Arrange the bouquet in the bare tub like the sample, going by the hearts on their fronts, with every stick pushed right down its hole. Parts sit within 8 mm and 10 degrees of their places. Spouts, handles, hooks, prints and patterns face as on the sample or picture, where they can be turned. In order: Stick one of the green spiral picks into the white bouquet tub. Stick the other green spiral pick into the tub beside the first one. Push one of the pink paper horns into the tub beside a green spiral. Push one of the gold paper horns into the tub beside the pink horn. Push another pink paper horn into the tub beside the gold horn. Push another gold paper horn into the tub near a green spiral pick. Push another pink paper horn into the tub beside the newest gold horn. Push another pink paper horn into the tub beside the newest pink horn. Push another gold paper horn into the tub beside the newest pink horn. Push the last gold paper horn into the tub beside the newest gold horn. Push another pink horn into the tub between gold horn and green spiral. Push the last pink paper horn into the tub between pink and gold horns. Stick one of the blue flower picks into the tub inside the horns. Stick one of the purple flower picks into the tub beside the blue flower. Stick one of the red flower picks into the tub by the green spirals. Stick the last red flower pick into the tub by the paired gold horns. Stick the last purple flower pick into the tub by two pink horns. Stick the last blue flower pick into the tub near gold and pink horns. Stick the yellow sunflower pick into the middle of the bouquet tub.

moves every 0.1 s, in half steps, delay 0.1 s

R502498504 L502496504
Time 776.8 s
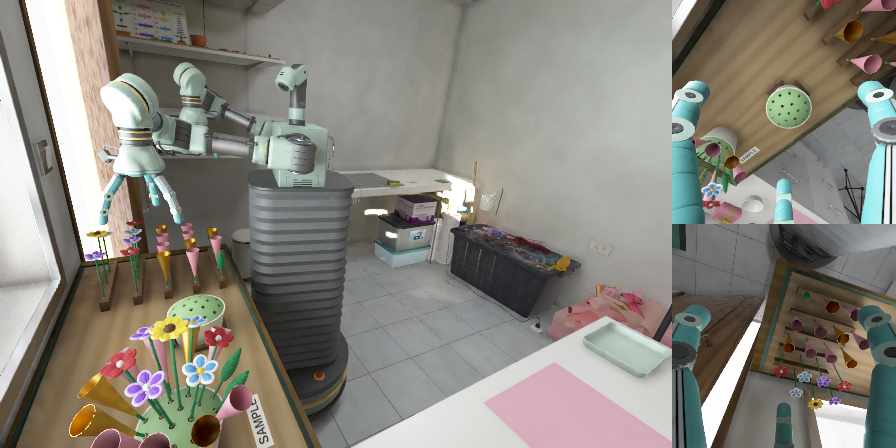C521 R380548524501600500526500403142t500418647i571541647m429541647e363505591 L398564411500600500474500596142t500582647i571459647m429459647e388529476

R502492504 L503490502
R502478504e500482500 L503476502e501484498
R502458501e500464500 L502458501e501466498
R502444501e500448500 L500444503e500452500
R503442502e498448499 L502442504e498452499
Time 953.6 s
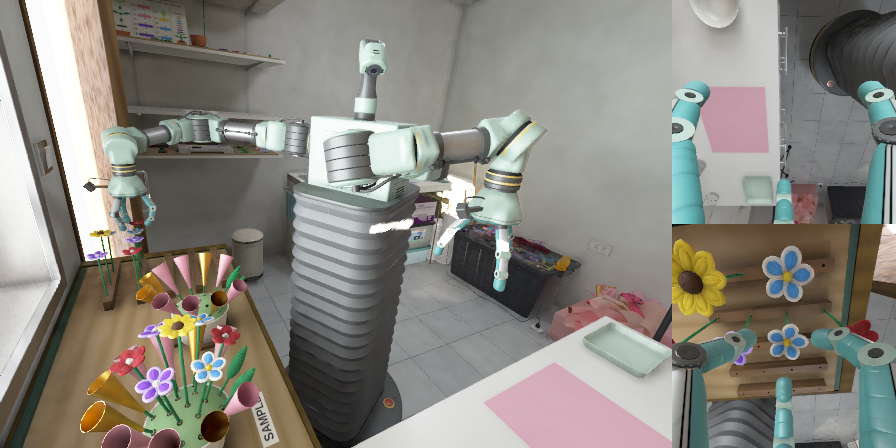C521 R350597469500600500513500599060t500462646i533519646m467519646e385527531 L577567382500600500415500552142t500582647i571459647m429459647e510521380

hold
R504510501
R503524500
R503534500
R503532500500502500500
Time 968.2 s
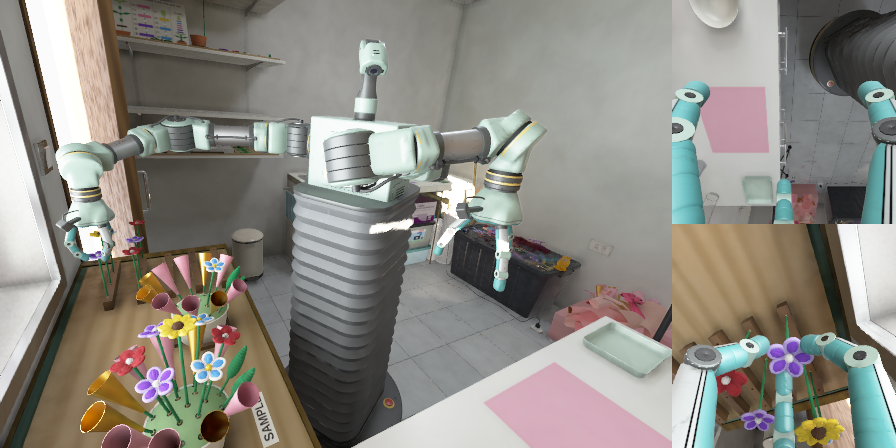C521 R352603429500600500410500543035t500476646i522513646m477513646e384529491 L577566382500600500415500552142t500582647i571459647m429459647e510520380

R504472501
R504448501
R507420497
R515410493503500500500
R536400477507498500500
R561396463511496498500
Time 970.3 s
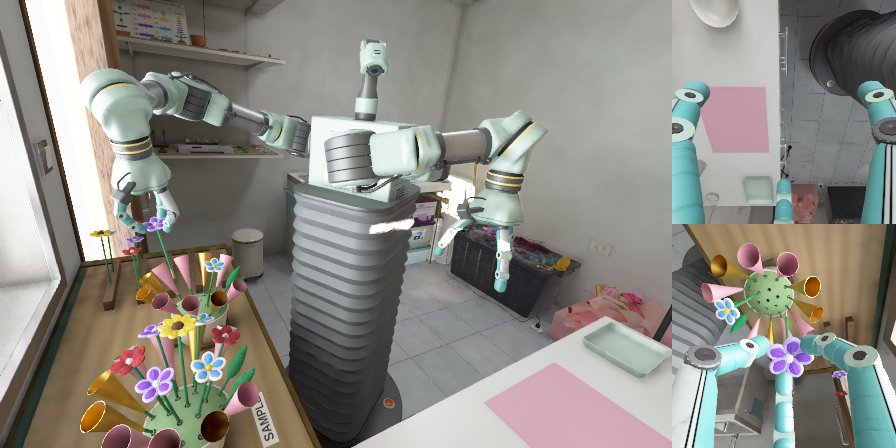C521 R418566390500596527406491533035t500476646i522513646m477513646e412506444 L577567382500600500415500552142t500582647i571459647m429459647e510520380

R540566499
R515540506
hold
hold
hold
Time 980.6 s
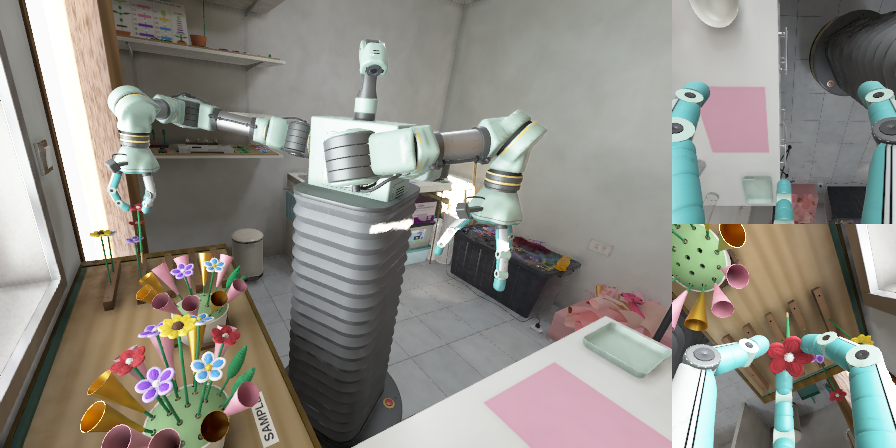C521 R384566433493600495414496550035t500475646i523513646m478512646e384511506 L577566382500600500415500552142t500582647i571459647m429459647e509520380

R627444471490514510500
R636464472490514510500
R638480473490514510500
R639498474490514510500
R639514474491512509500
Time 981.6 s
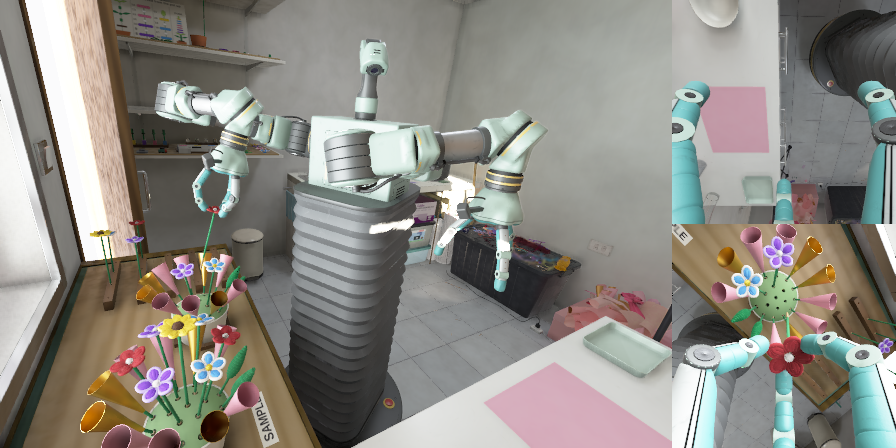C521 R438567421475596485426491567035t500475646i523513645m478512646e395509465 L577567382500600500415500552142t500582647i571459647m429459647e509520380

R529568491
R507542497
R502520501500502500500
R500502503
hold
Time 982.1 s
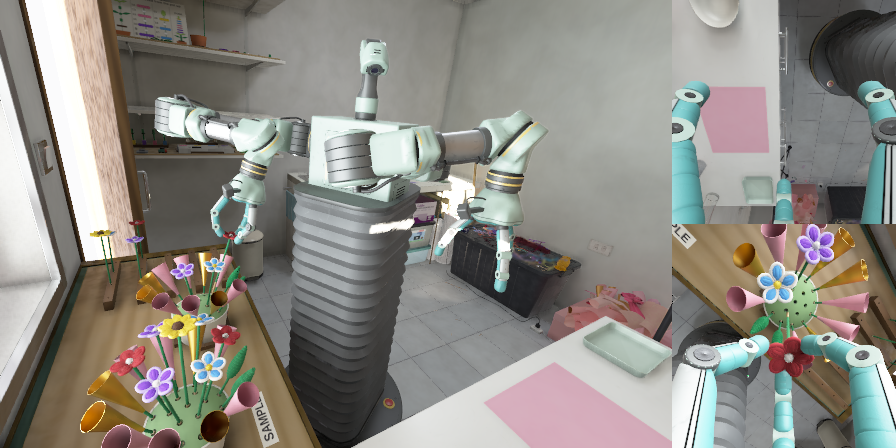C521 R443578419472595484429491569035t500475646i522513645m478512646e398515459 L577567382500600500415500552142t500582647i571459647m429459647e510520380

hold
Ri491495497m510496496
hold
R499498502
hold
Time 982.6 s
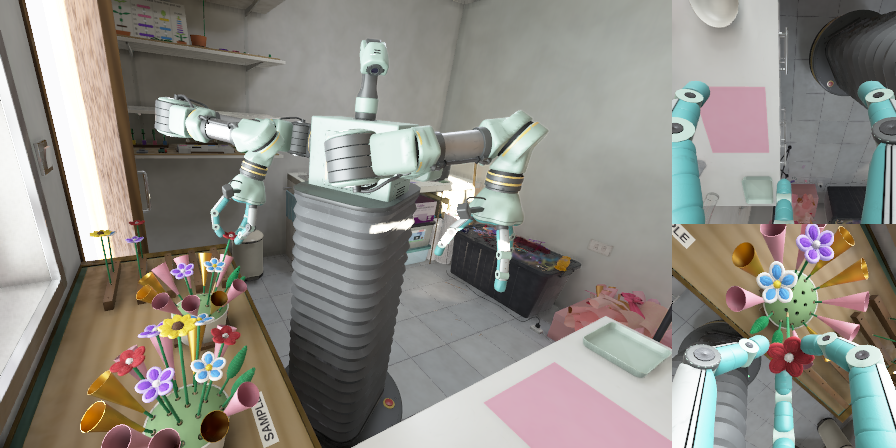C521 R443578419472595484429491570035t500475646i523513646m478513646e398515459 L577567382500600500415500552142t500582647i571459647m429459647e510520380

hold
R500498503
R500498503
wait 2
R499504502498496499500
R496508502498494496500
R496516502
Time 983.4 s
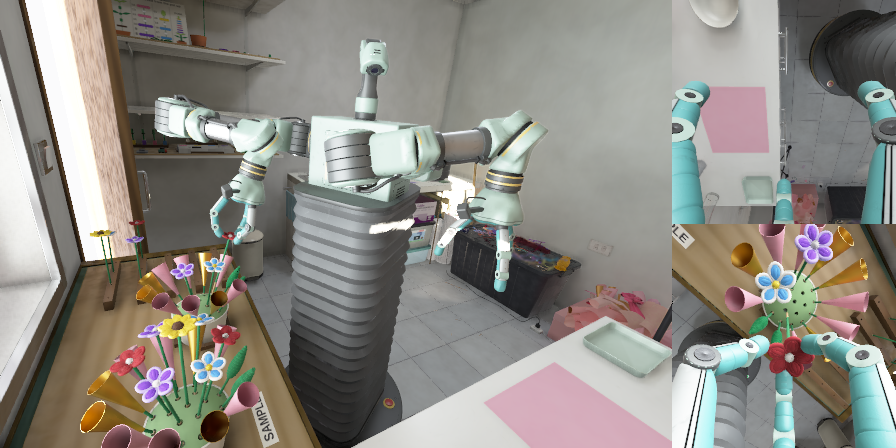C521 R443579419473595484428491569035t500475646i523513646m478513646e397516460 L577567382500600500415500552142t500582647i571459647m429459647e509520380

R494516501
R496516499
R496514499
R497514500
R497514500
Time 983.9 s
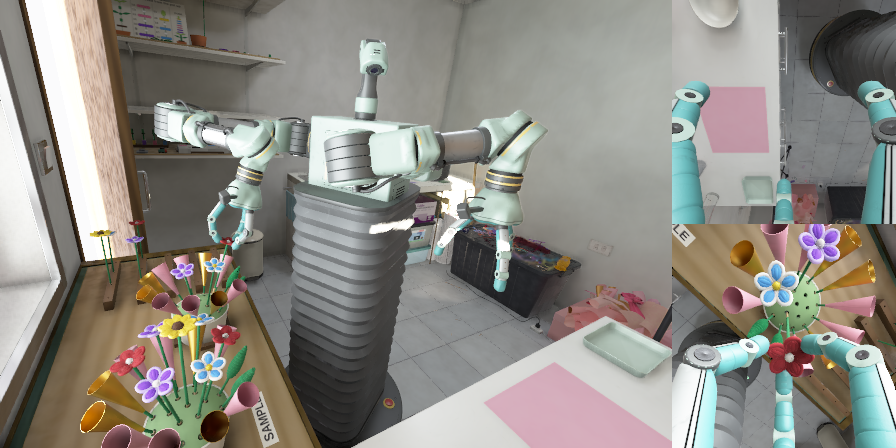C521 R441583418474595483427492568035t500475646i523513646m478513646e396519462 L577567382500600500415500552142t500582647i571459647m429459647e509520380

hold
R500506500
hold
hold
R497508500498502499500t500512495i485492493m514492494
R496516499t500514494i482490492m517490493
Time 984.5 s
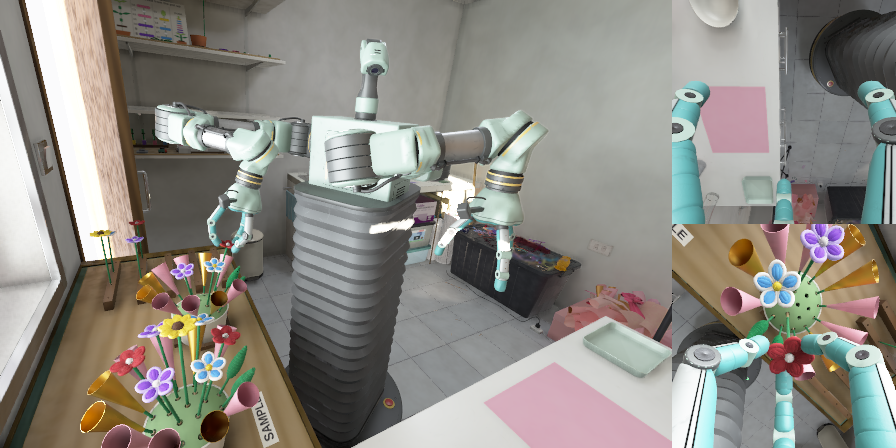C521 R441584418474595483427493568035t500475646i523513646m478513646e396520461 L577567382500600500415500552142t500582647i571459647m429459647e509520380

R493526500
R491530499m517490492
R490532497
R491530496
R494522498
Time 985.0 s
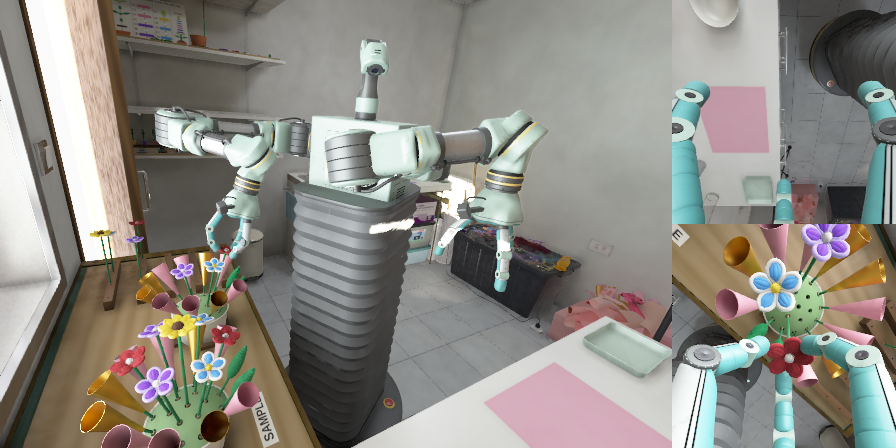C521 R440589417475595482427493568034t500476645i522513645m478512646e395524462 L577567382500600500415500552142t500582647i571459647m429459647e509520380

hold
hold
hold
hold
R496506502t500507498i491495497m509495497
R498502503t500501500i500500501m501500500
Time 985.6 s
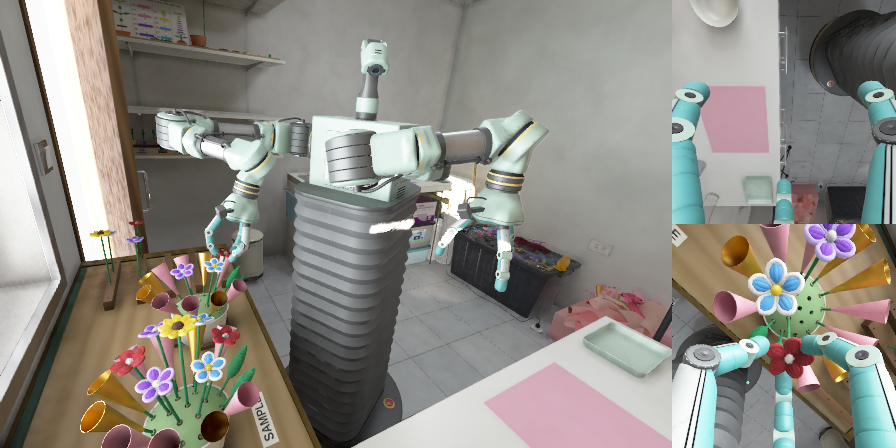C521 R440590417475595482427494568034t500475646i522513645m478512646e395524462 L578567382500600500415500552142t500582647i571459647m429459647e509521380

R499498504t500499500i501501500m499501500
R501494506t500497500i502501500m498501500
R505482506t500496500i503502500m497502500
R507468510500502500500t500491500i507504500m492504500
R499448522500508497500t500491500i508505500m491505500
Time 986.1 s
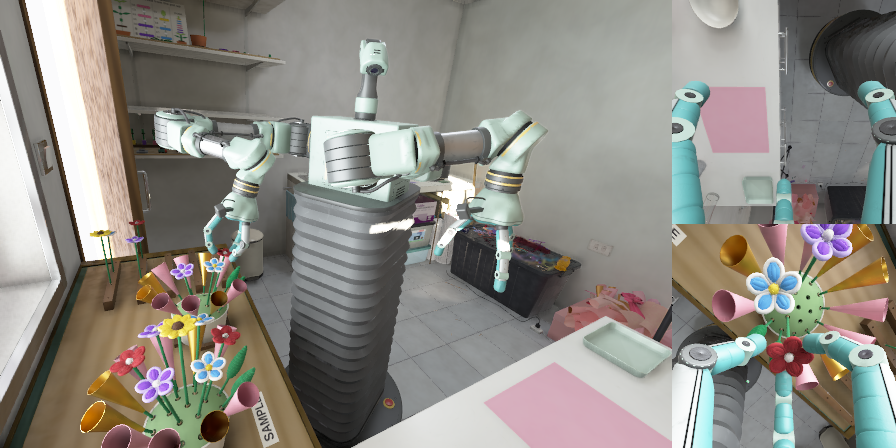C521 R440587418475595483428493569049t500467646i528516646m472516646e395522462 L577567382500600500415500552142t500582647i571459647m429459647e509520380

R481438536501516496500i506503501m494504501
R449444554500524493500t500497501
R419458568501530491500
R399478578501532488500t500499500
R393490580501534488500
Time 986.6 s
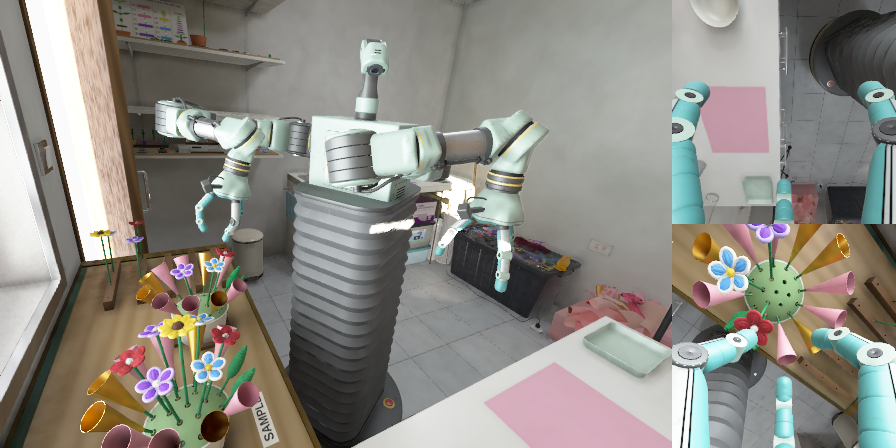C521 R429578429477597487440497580059t500463647i533519647m468519647e387518480 L577567382500600500415500552142t500582647i571459647m429459647e510520380

R393502580501534488500
R394508579503534490500
R397514578503534490500
R398516577503534490500
R398520577501534491500
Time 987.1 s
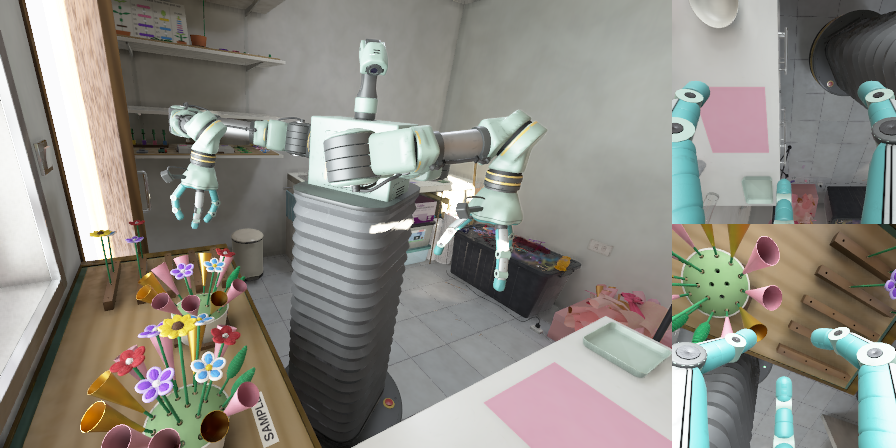C521 R406580446484598493462500592060t500462646i533519647m468519647e383522512 L577566382500600500415500552142t500582647i571459647m429459647e509520380

R396522576501532491500
R395524574501532491500
R395524574501530491500
R394522572501528491500
R393522570501526491500
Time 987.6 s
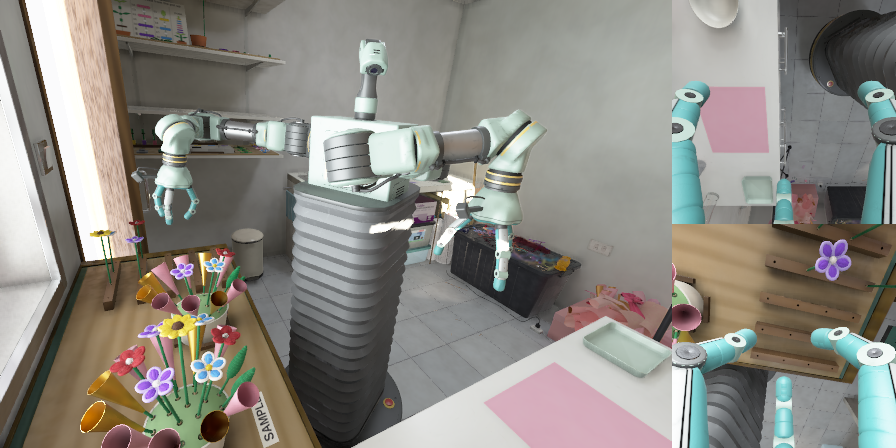C521 R383586463490599497485502599059t500462646i533519647m468519647e386527535 L577566382500600500415500552142t500582647i571459647m429459647e509520380

R392522568500526493500
R390522567500526493500
R390524564502524494500
R388522563502524494500
R391524559502522494500
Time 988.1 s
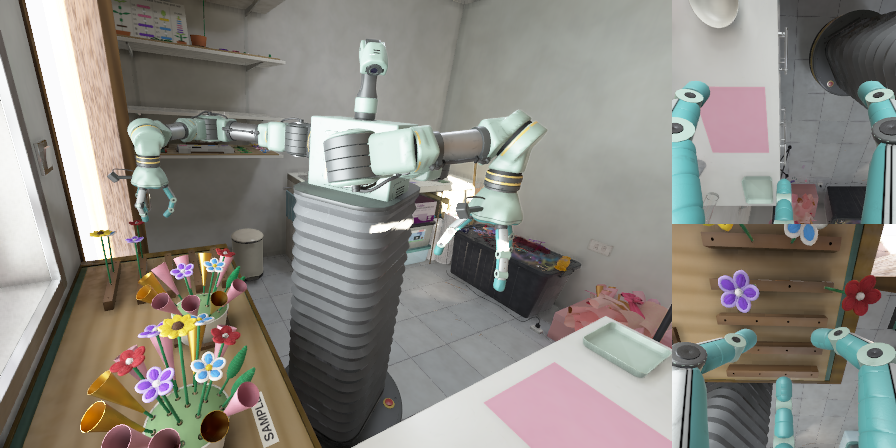C521 R356592478497600499505501600059t500462646i533519647m468519647e389528542 L577566382500600500415500552142t500582647i571459647m429459647e509521380

R397524554501522496500
R417524544501518496500
R441522531500514497500
R468512517501510498500
hold
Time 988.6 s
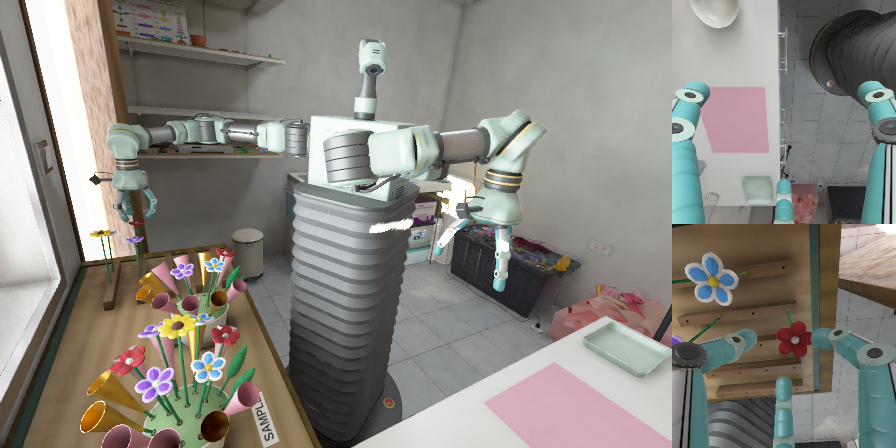C521 R341597486501600499517500599059t500462646i533519647m468519647e388529539 L577566382500600500415500552142t500582647i571459647m429459647e510521380

hold
hold
hold
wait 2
R504496501
hold
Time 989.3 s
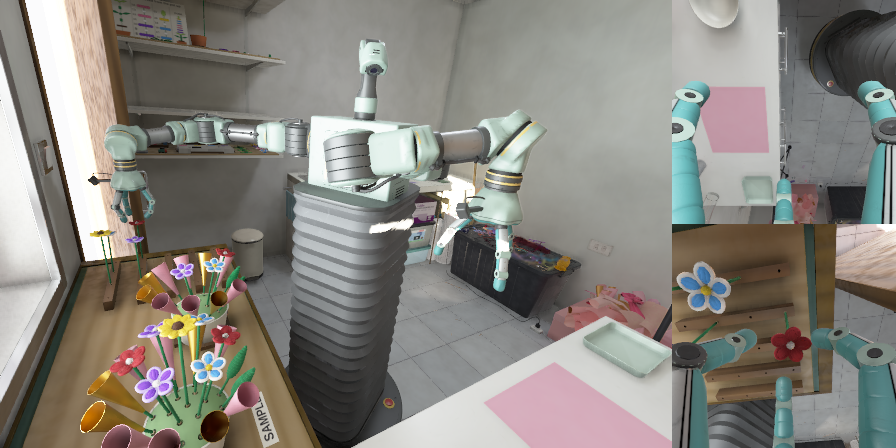C521 R341597486500600500518500598059t500462646i533519647m468519647e387529539 L577566382500600500415500552142t500582647i571459647m429459647e510521380

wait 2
R504510501500496500500
R504524501500494500500
R504532501500492500500
R503530502499494502500
R503518502499496502500
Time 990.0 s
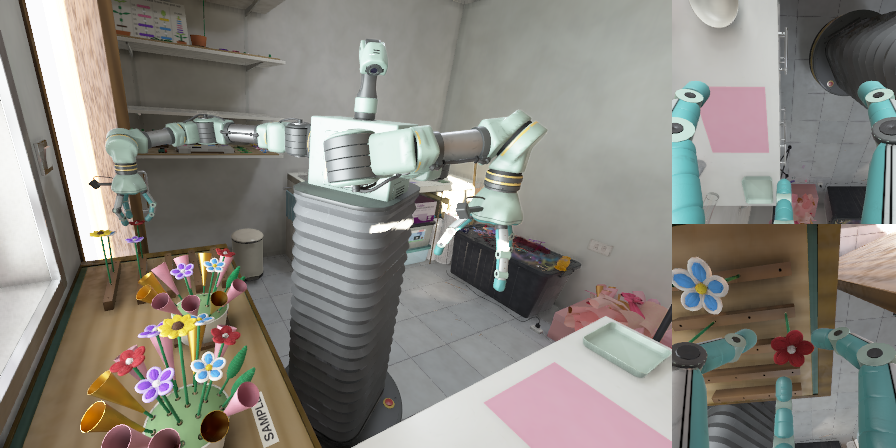C521 R341601486500600500514500599059t500462646i533519647m468519647e387530539 L577566382500600500415500552142t500582647i571459647m429459647e510521380

hold
R504498501
hold
hold
Rt500504500i496498500m504498500
Rt500511500i490494500m511494500
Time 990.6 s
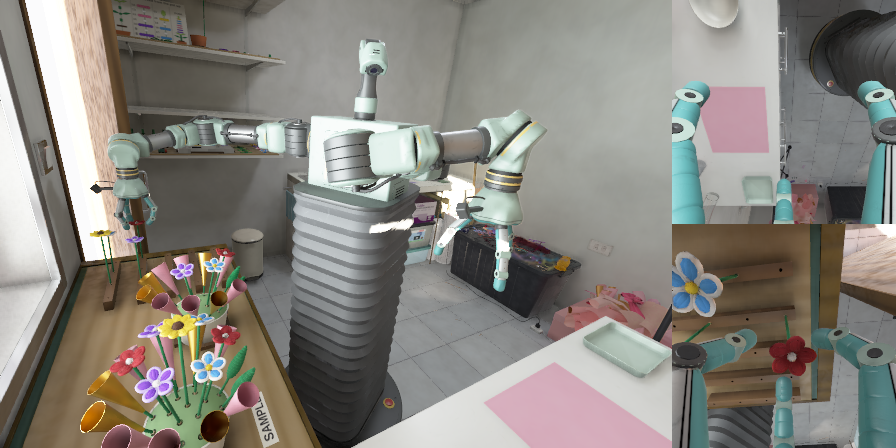C521 R341603486500600500513500599059t500462646i533519647m468519647e387531539 L577566382500600500415500552142t500582647i571459647m429459647e510521380

Rt500511500i490494500
Rt500508500i493496500m503498500
Rt500503499i495497498m505497498
Rt500505498i492496496m509495496
Rt500507497i489494495m512493495
